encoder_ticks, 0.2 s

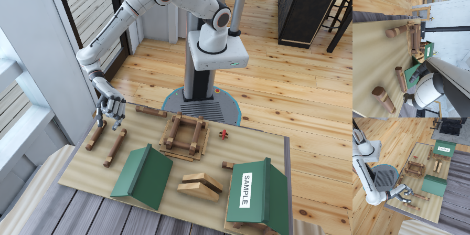R joints 66 53 73 -89 -86 18, 549 -549 95, 73 -28 -62, 36 93 1, 23, tips 21 35 177, 22 98 178, 9 61 105, -14 57 93, -31 55 85. Torso joints 473. Base. Camera 1177 -322 872, -63 7 -77, 10 99 0
2803,2649,2883,1035,1069,2258,23,21,35,177,22,98,178,9,61,105,-14,57,93,-31,55,85,473,0,0,2048

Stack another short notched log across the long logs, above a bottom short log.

2817,2706,2790,1031,1044,2294,23,21,35,177,21,97,178,9,61,106,-14,57,93,-30,55,84,473,0,0,2048
